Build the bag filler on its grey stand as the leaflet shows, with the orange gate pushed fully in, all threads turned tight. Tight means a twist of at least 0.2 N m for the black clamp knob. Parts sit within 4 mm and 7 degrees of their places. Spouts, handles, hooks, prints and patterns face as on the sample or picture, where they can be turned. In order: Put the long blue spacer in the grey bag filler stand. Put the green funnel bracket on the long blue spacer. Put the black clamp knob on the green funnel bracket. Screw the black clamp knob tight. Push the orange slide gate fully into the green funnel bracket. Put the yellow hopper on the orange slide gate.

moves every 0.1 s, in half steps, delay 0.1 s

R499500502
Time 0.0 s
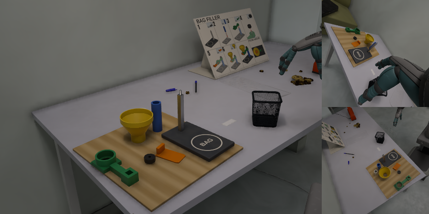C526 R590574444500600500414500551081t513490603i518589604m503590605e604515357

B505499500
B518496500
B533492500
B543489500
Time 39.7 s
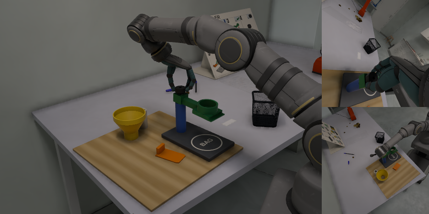C526 R512591473500600500600500505028t513518605i518558606m503558605e542547415

R499498502499424502500t500498500i500502500m500502500
R497500500499392502500t500498500i500502500m500503500
R498500499500368500500t500495500i500505500m500505500
R500498497500356500500t499494500i500507500m500506500
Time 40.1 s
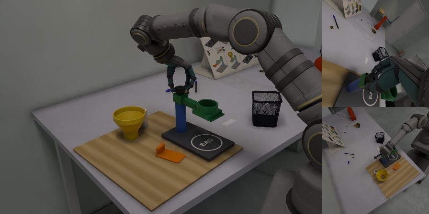C526 R511591474499600500586501551034t513515605i518561606m503561605e550534409

R498498496500352500500t499496500
R499500494500352500500t500499500i500503500
R499502494500350500500e585446439
R499502494500352500500t500501500
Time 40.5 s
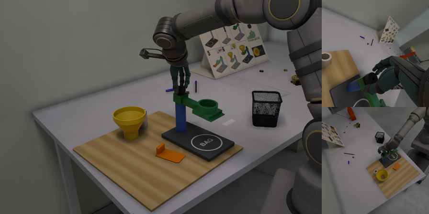C526 R511591473500600499515501599042t513512605i518566606m503566605e564522398

R498500496502356501500
R498500499502362501500
R499498502503366502500
R499498504503368502500e591526565
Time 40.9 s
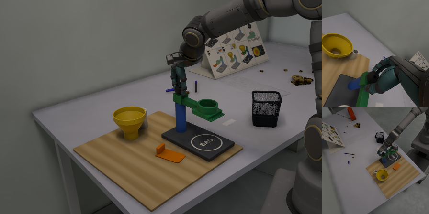C526 R511592472502600498452503587041t513512605i518566606m503566605e574519395

R499494504502364504500
R499490504501358506500
R502486504499354507500
R502490504498352509500
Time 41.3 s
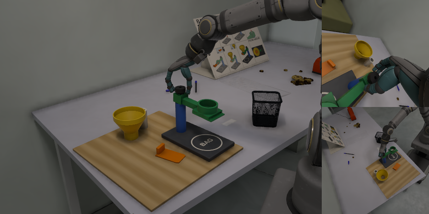C526 R511592472503600500405503532041t513512605i518566606m503566605e588528411

R505494504498350506500
R505500504498350503500
R504504501499358502500
R503506500497374500500
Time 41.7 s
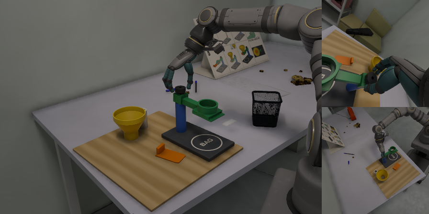C526 R511591473500600501410501456041t513512605i518566606m503566605e585546428

R502504497497402500500
hold
R500502497498470499500
hold
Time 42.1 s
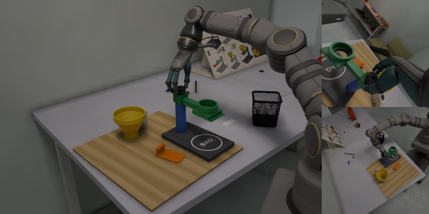C526 R512591472499600500437500423041t513512605i518566606m503566605e572555432

R500500500
hold
hold
R500500500500506500500t500507500i500493500m500494500
R500498500500514500500t500513500i500488500m500489500
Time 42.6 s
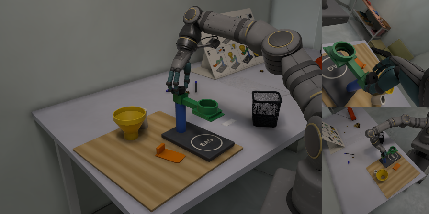C526 R512591472500600500438500422041t513512605i518566606m503566605e571555432

R500498500500534500500t500513499i500487499m500488500
R500498500500556500500t500504499i500497499m500499500
R497498500500588500500t501507498i500496499m500501499e597444469
R497498500500616500500t501509497i499496498m500500498
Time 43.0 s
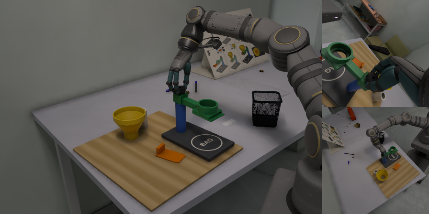C526 R512591472500600500420500440028t513519605i518559606m503559606e580550430

R497498500500634500500t500510498i499493499m500497499
R498498499499644502500
R497498500500648503500
R499502502500648503500
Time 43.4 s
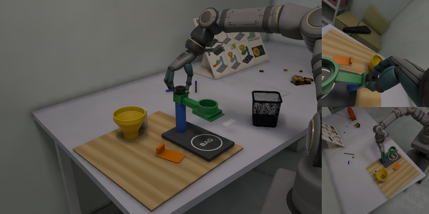C526 R511591472501600500400501509026t513519605i518558606m503558605e591534417

R499502502502646501500
R500502503502644501500
R500500503502640501500
R502496504503634502500
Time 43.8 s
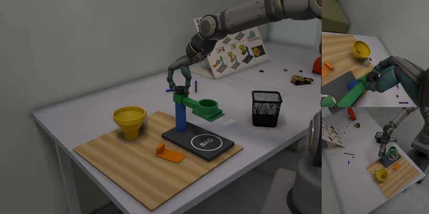C526 R511592472502600499435502576026t512520605i518558606m503558605e578520399

R502496504503634502500
R502496504504640501500
R501496506504646498500e435524531
R501498506505650496500
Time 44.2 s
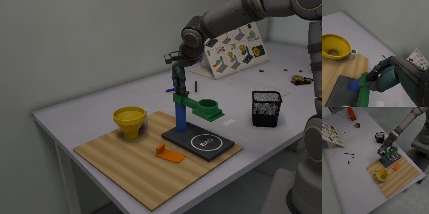C526 R511592473499600498501502600026t513520605i518559606m503559605e567520395

R504498505505650496500
R504498505504650495500
R503498502502650497500
R503498500501648498500
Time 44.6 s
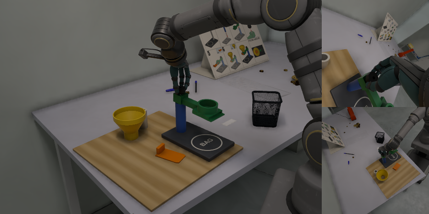C526 R511592473499600499572501569026t512518605i518557606m503558605e555529405

R503500500501636498500
R502500497500614497500
R502500497500582497500
Rt503510498
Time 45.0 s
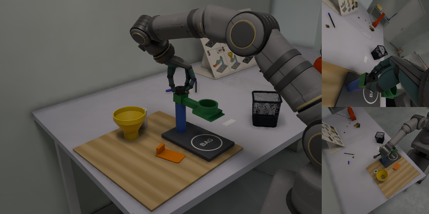C526 R512592473500600500599500511026t512519605i518557606m503558605e543544414

hold
R501498498500508500500
hold
hold
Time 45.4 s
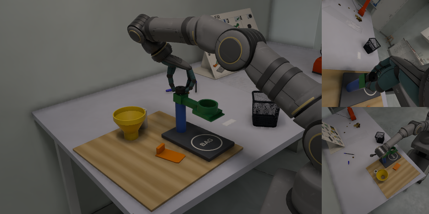C526 R512592473500600500600500501026t514519605i518557606m503558605e541548415

Rt500509498
R500498500500496500500t500505499i500497499m500499500
R500498500500490500500t500499500i500501500m500501500
R500498500500476500500
R500498500500458500500t500498500i500502500m500502500
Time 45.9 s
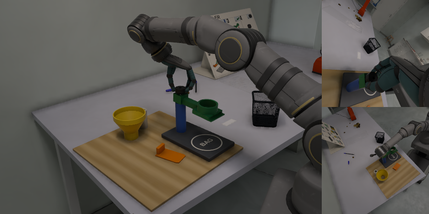C526 R512592473500600500600500506029t514517605i518559606m503559605e542546414

R499498502500426500500t500498500i500502500m500503500e546424467
R499498502500394500500t500497500i500503500m500504500
R498498499500368500500t499494500i500507500m500506500
R497498498500356500500t499495499
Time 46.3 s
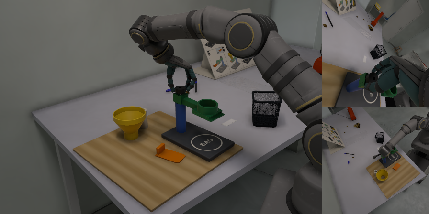C526 R512591474500600500586500550036t514514605i518562606m503563605e550534408

R498500496500352500500t499498499i500504499
R498500496500350500500
R499502494500350500500t499501500
R499500494500350500500
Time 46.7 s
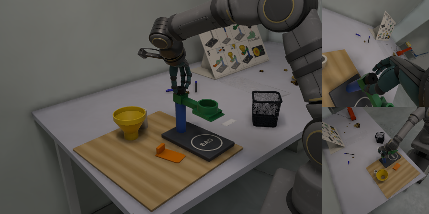C526 R511591474500600499534501594041t513512604i518566605m503566605e563521398

R499500494500356500500t500501500e569476473
R498500499502362501500i500499500
R500498503503366502500
R499498504502368504500
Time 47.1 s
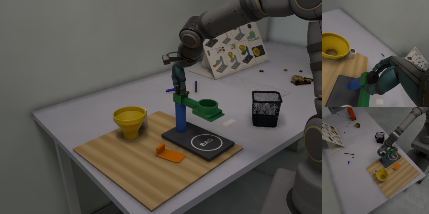C526 R511592472502600498459503591041t513513604i518566605m503566605e574519395

R499494504501364506500e602550594
R499492504499360507500
R500488503499354507500
R502490504499352507500
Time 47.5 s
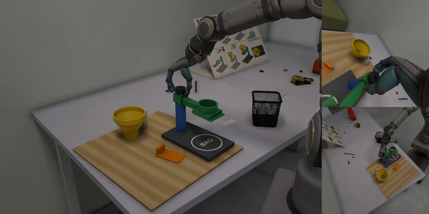C526 R511592472503600500405503532040t513513604i518565605m503566605e587527411

R503494502498350506500
R503498502498350503500
R504502501498358503500
R504504501497374500500
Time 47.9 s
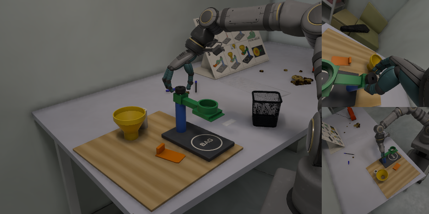C526 R511591473500600501410501455040t513513604i518565605m503566605e584545427

R503506500497404500500
R501504498498440499500
hold
hold
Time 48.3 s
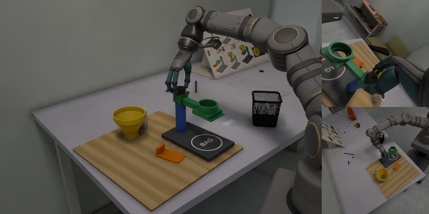C526 R512591473500600500435500424040t513513604i518565605m503566605e571554432

hold
hold
hold
R500500500500506500500t500505500i500495500m500494500
R500500500500514500500t500511500i500489500m500489500
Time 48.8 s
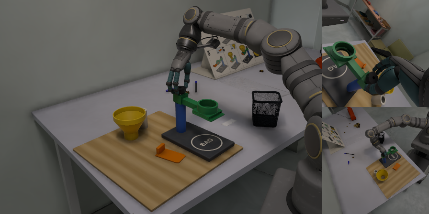C526 R512592472500600500437500422039t513514604i518564605m503565605e570555432

R500498500500534500500t500511500i500488500m500488500
R498498499500556500500t500510500i500493500m500494500
R497498500500588500500t500502499i500499499m500500499e597442469
R497500500500616500500t500506498i499497498m500499498
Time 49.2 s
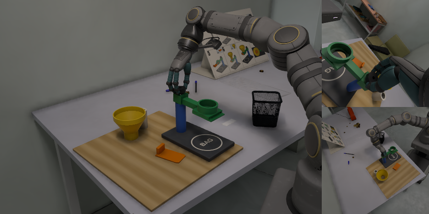C526 R512591472500600500424500435027t513518605i518558606m503557606e579549430

R497500500499634502500t500507498i499496499
R498498499500644503500t500508498i499494499m500496499
R497500500500646503500
R499502502502648501500i500495499
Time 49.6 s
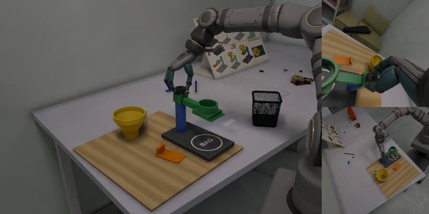C526 R511591472501600500400501499027t513518604i518558605m503557605e590533417

R500502503500646500500t500509499m501498500
R500502503502644501500
R500500503502640501500
R500498503503634502500
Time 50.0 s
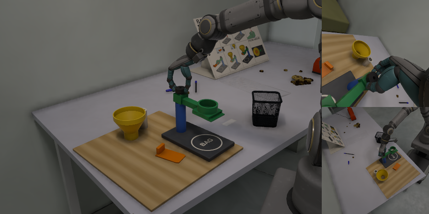C526 R511592472502600499434502575026t512519604i518558605m504558606e577520398

R500496503503636502500
R502498504504640501500t502507499m500496499
R501498506506646499500e436526527
R501498506505648496500
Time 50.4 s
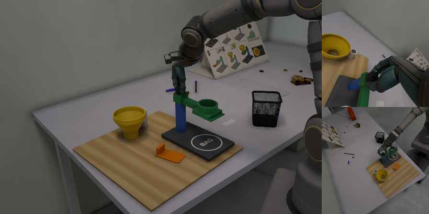C526 R511592473499600497492503600026t513520605i518559606m504559606e567519395

R501498506505650496500
R502498504504650495500
R502500501502650497500
R503500500502648497500
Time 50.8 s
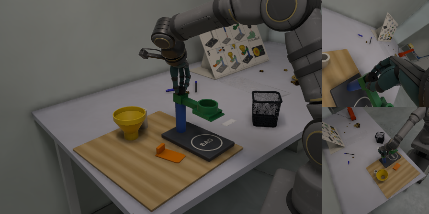C526 R511592473499600499572501569026t513518605i518557605m503557605e554529405

R501500498500636497500
R501500498500614497500
R501500498500582497500
R501500498500548497500
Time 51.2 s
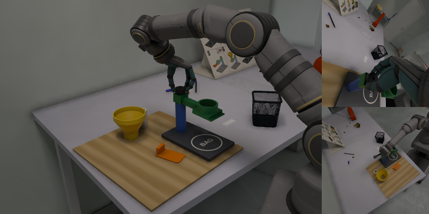C526 R512592473499600500599501511026t512518605i518557605m503557606e543544413

hold
hold
hold
hold
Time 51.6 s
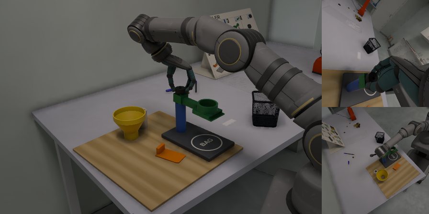C526 R512592473500600500600500501026t512518605i518557605m503557606e541548415

Rt502509498i500497499m500498499
R500500500500496500500t501504499i500498499m500499499
R500500500500490500500t500499500i499500500m500501500
R500498500500476500500i500501500
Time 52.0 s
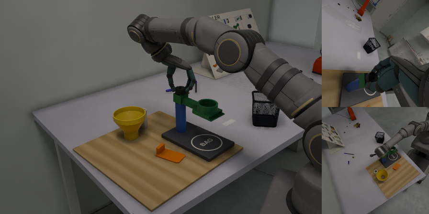C526 R512592473500600500600500503028t513518605i518558605m503558605e541548415

R500498500500458500500t500498500i500502500m500502500
R499498502500426500500t500498500i500502500m500502500e546422467
R499498502500394500500t500496500i500503500m500504500
R498498499500368500500t499494500i500506500m500507500
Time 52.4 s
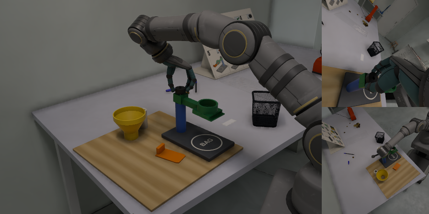C526 R512592474500600500594500534033t513515605i518560605m503560605e547538411

R498498496500356500500
R498500496500352500500t500499500i500504500
R498500496500350500500m500501500
R498502496500350500500t500502500
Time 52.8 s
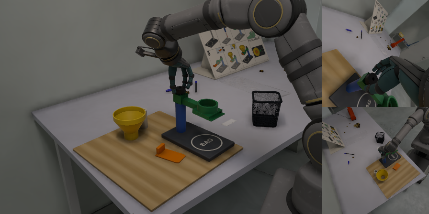C526 R511591474500600500552501585042t512511605i518565605m503566605e560523400

R499500494500352500500
R499500494502358501500
R500498497502366501500e565490497
R500498503503372502500
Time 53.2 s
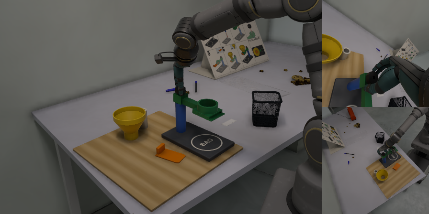C526 R511592472501600498477502597041t513513605i518565605m503566605e571518394

R501498506502374504500
R499496504502370504500
R499492504501362506500
R499490502499356507500
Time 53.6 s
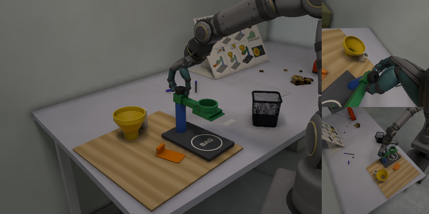C526 R511593472503600500415503553041t513513605i518565605m503566605e583523404

R500490503498352506500
R503492502498350506500
R505498504498350503500
R503502502498356503500
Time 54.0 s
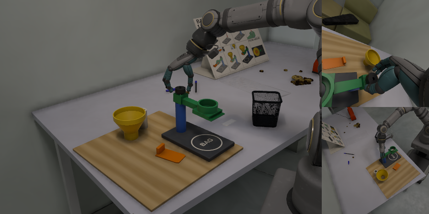C526 R511591472501600501403501477041t513513605i518565605m503566605e587539423

R504506501497370500500
R503506500497396500500
R502504497498432499500
hold
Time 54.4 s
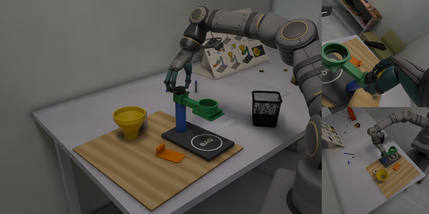C526 R512591473499600500430500428041t513513605i518565605m503566605e573553431

hold
hold
hold
hold
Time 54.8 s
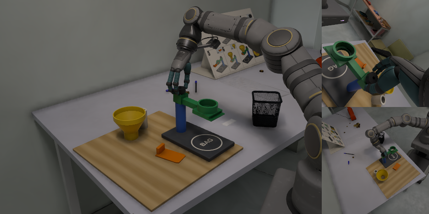C526 R512592472500600500438500422041t513513605i518565605m503566605e570554431

R499500502500506500500t500505500i500496500m500495500
R499500502500516500500t500511500i500490500m500489500
R500500500500534500500t500513500i500488500m500488500
R498498499500556500500t500502500i500498500m500499500e571464487
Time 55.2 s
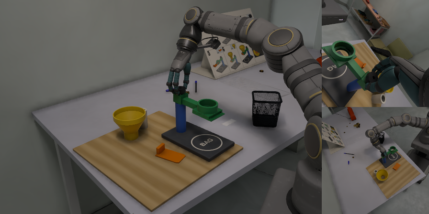C526 R512592472500600500433500426027t513519605i518559606m503558606e573553431

R498498499500588500500t501505498i500499499m500501499
R497498500500616500500t501508497i499498498m500500498
R497498500499634502500i499497499
R498498499499644502500t500510498i499494499m500496499
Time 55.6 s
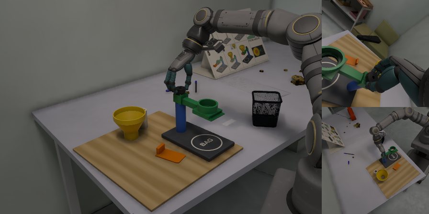C526 R512592473501600500405501470028t513519604i518559605m503559605e587542425

R497500500500648503500
R497500500502648501500i500495499m500497500
R499502502502644501500
R500502503502640501500
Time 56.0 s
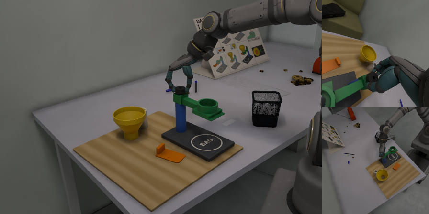C526 R511592472502600499411502546026t512519604i518558605m503558605e585524407

R500500503502636501500
R500496503502632501500
R499496504503634502500
R499496504504638501500
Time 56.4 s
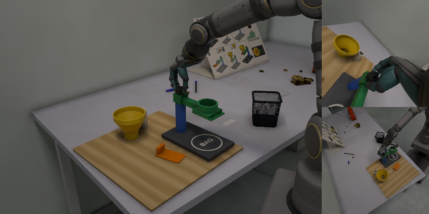C526 R511592472500600497471503596026t512520604i518559605m503559605e571518394

R501496506506644499500t502507499i499494499
R501498506505648496500e429538546
R501498506505650496500
R502498504505650496500
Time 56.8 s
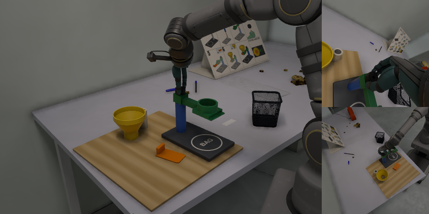C526 R511592473499600498547502588027t513519605i518558605m503558605e561523399

R503498502502650497500
R502498501502650497500
R503500500500638497500
R501500498500618497500t501510498i500497499
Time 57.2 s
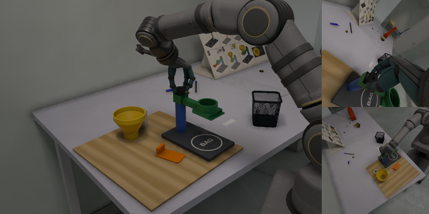C526 R512592473499600500595501531027t512518605i517557605m503557605e547536409

R501500498500586497500
hold
hold
R501498498500508500500
